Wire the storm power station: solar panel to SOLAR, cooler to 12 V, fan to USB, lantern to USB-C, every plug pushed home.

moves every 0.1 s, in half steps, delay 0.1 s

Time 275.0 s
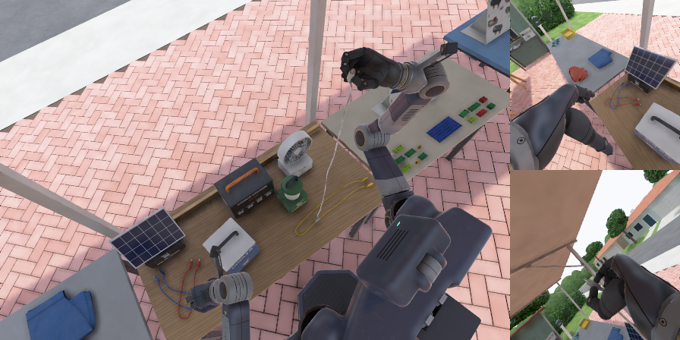C559 R534615376423487438444466576002t518534606i519556608m506546562r489543556l478542551e573707399 L432733286496597526594495533096t515512623i521394624m504394625r487393622l472396602e455711209

hold
hold
hold
hold
hold
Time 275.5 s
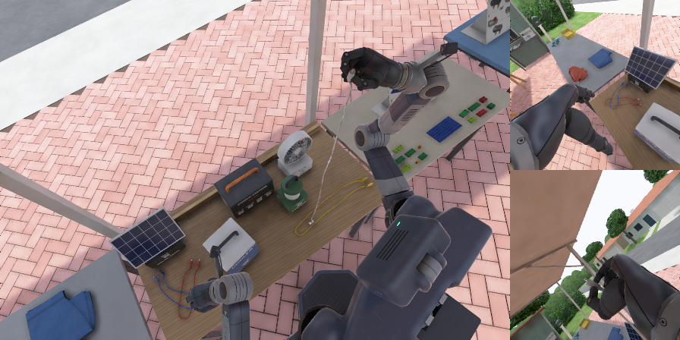C559 R534615376423487438444466576002t518534606i519556608m506546562r489543556l478542551e573707399 L432733286496597526594495533096t515512623i521394624m504394625r487393622l472396602e455711209

hold
hold
hold
hold
hold
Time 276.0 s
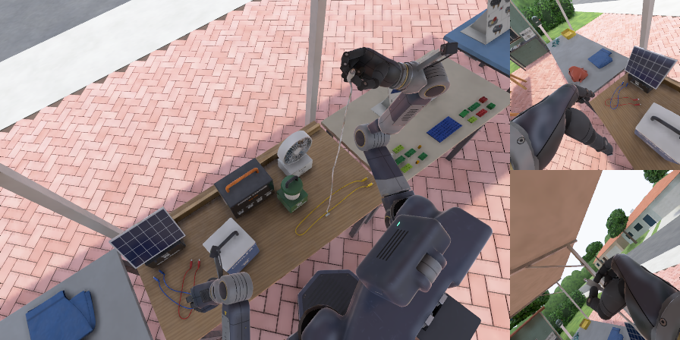C559 R534615376423487438444466576002t518534606i519556608m506546562r489543556l478542551e573707399 L432733286496597526594495533096t515512623i521394624m504394625r487393622l472396602e455711209

hold
hold
hold
hold
hold
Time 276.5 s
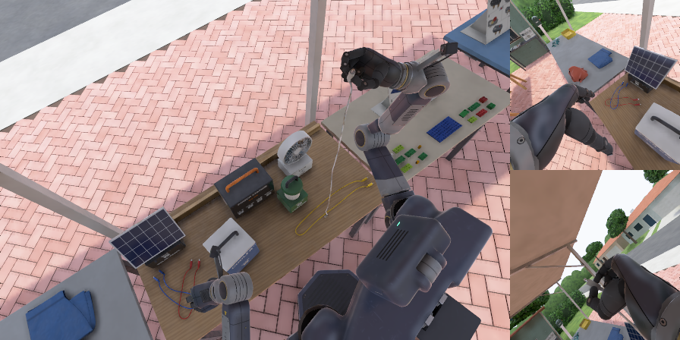C559 R534615376423487438444466576002t518534606i519556608m506546562r489543556l478542551e573707399 L432733286496597526594495533096t515512623i521394624m504394625r487393622l472396602e455711209

hold
hold
hold
hold
hold
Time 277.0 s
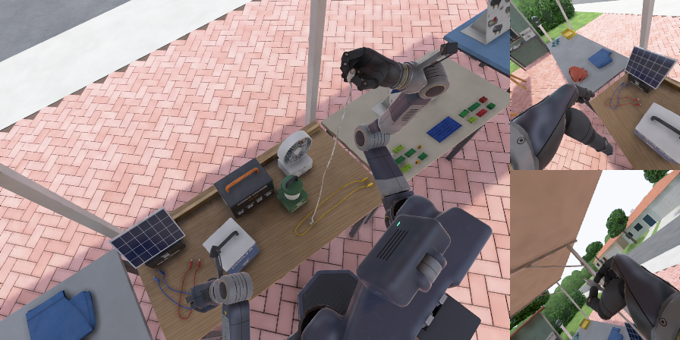C559 R534615376423487438444466576002t518534606i519556608m506546562r489543556l478542551e573707399 L432733286496597526594495533096t515512623i521394624m504394625r487393622l472396602e455711209

hold
hold
hold
hold
hold
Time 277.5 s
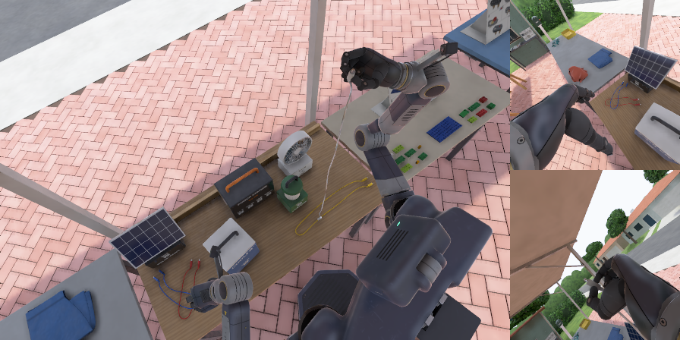C559 R534615376423487438444466576002t518534606i519556608m506546562r489543556l478542551e573707399 L432733286496597526594495533096t515512623i521394624m504394625r487393622l472396602e455711209

hold
hold
hold
hold
hold
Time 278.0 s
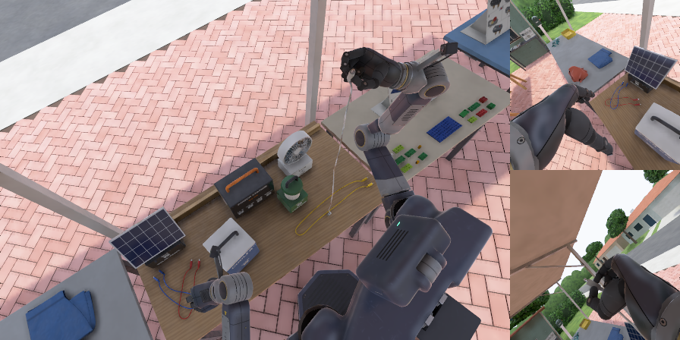C559 R534615376423487438444466576002t518534606i519556608m506546562r489543556l478542551e573707399 L432733286496597526594495533096t515512623i521394624m504394625r487393622l472396602e455711209

hold
hold
hold
hold
hold
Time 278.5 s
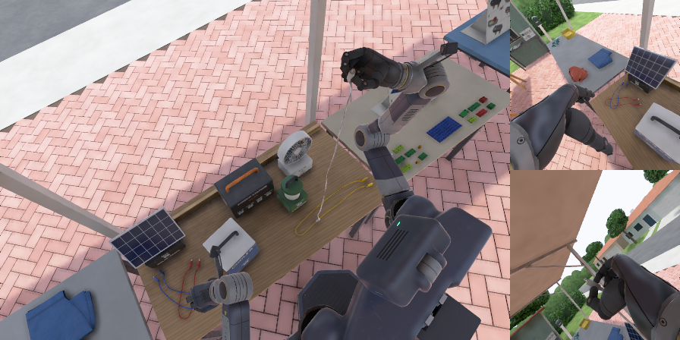C559 R534615376423487438444466576002t518534606i519556608m506546562r489543556l478542551e573707399 L432733286496597526594495533096t515512623i521394624m504394625r487393622l472396602e455711209

hold
hold
hold
hold
hold
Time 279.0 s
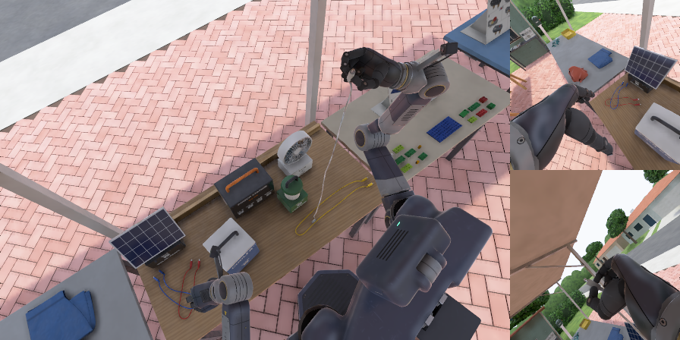C559 R534615376423487438444466576002t518534606i519556608m506546562r489543556l478542551e573707399 L432733286496597526594495533096t515512623i521394624m504394625r487393622l472396602e455711209

hold
hold
hold
hold
hold
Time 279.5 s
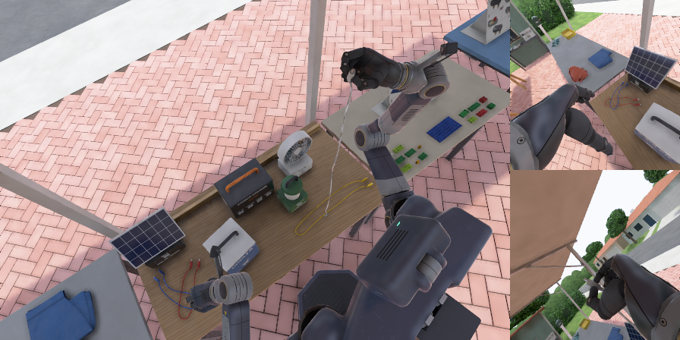C559 R534615376423487438444466576002t518534606i519556608m506546562r489543556l478542551e573707399 L432733286496597526594495533096t515512623i521394624m504394625r487393622l472396602e455711209

hold
hold
hold
hold
hold
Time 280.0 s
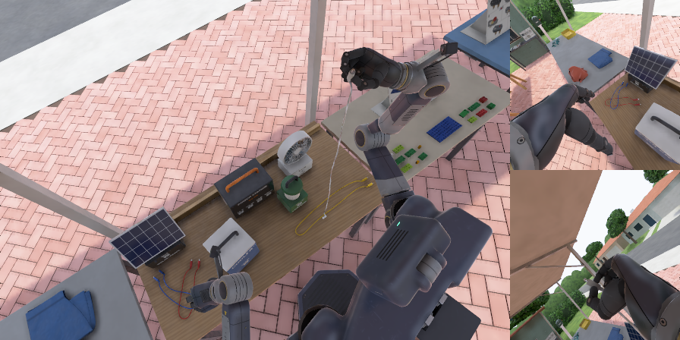C559 R534615376423487438444466576002t518534606i519556608m506546562r489543556l478542551e573707399 L432733286496597526594495533096t515512623i521394624m504394625r487393622l472396602e455711209

hold
hold
hold
hold
hold
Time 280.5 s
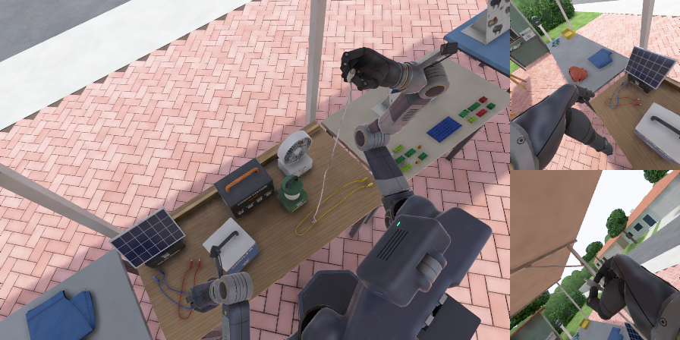C559 R534615376423487438444466576002t518534606i519556608m506546562r489543556l478542551e573707399 L432733286496597526594495533096t515512623i521394624m504394625r487393622l472396602e455711209

hold
hold
hold
hold
hold
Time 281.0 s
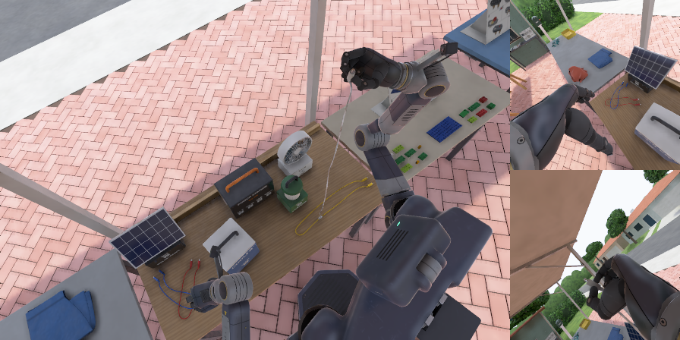C559 R534615376423487438444466576002t518534606i519556608m506546562r489543556l478542551e573707399 L432733286496597526594495533096t515512623i521394624m504394625r487393622l472396602e455711209

hold
hold
hold
hold
hold
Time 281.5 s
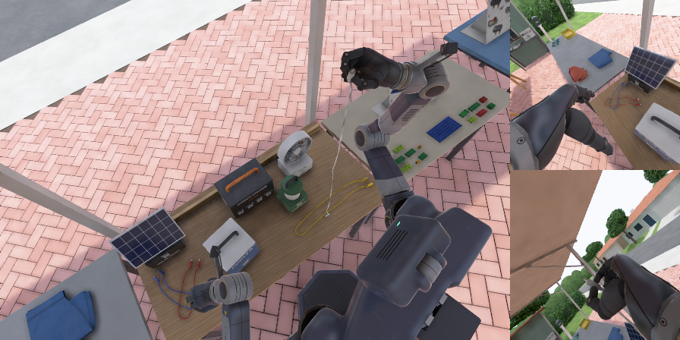C559 R534615376423487438444466576002t518534606i519556608m506546562r489543556l478542551e573707399 L432733286496597526594495533096t515512623i521394624m504394625r487393622l472396602e455711209

hold
hold
hold
hold
hold
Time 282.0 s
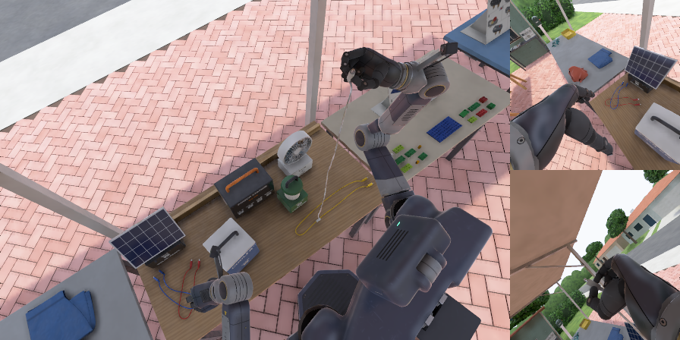C559 R534615376423487438444466576002t518534606i519556608m506546562r489543556l478542551e573707399 L432733286496597526594495533096t515512623i521394624m504394625r487393622l472396602e455711209

hold
hold
hold
hold
hold
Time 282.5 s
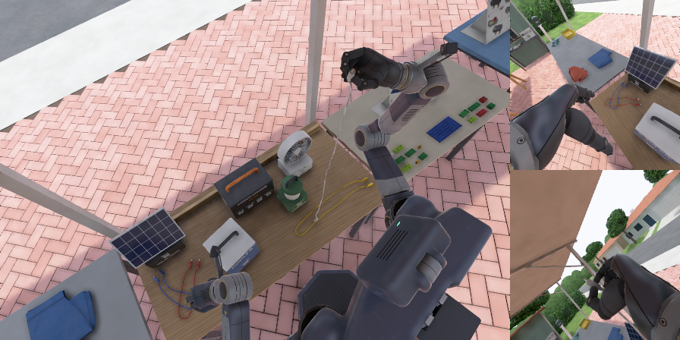C559 R534615376423487438444466576002t518534606i519556608m506546562r489543556l478542551e573707399 L432733286496597526594495533096t515512623i521394624m504394625r487393622l472396602e455711209

hold
hold
hold
hold
hold
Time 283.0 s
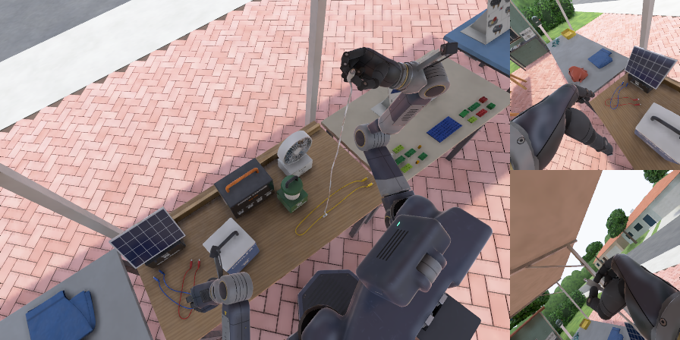C559 R534615376423487438444466576002t518534606i519556608m506546562r489543556l478542551e573707399 L432733286496597526594495533096t515512623i521394624m504394625r487393622l472396602e455711209

hold
hold
hold
hold
hold
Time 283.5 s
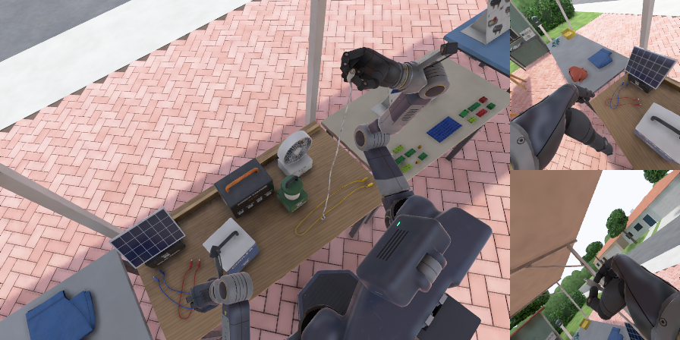C559 R534615376423487438444466576002t518534606i519556608m506546562r489543556l478542551e573707399 L432733286496597526594495533096t515512623i521394624m504394625r487393622l472396602e455711209

hold
hold
hold
hold
hold
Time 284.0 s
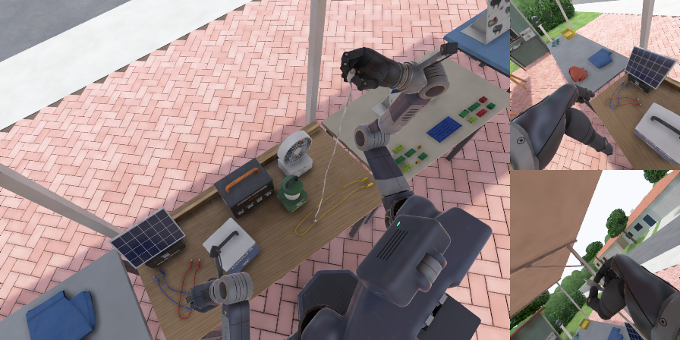C559 R534615376423487438444466576002t518534606i519556608m506546562r489543556l478542551e573707399 L432733286496597526594495533096t515512623i521394624m504394625r487393622l472396602e455711209

hold
hold
hold
hold
hold
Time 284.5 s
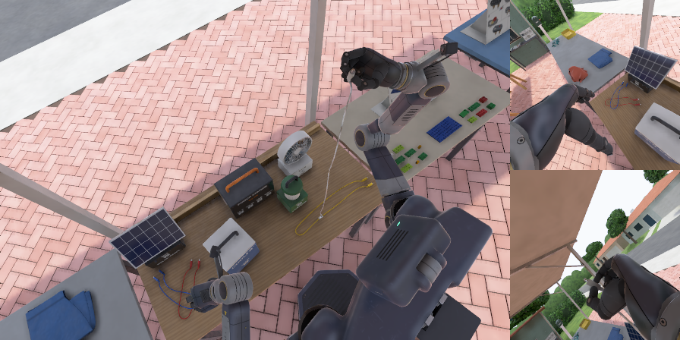C559 R534615376423487438444466576002t518534606i519556608m506546562r489543556l478542551e573707399 L432733286496597526594495533096t515512623i521394624m504394625r487393622l472396602e455711209

hold
hold
hold
hold
hold
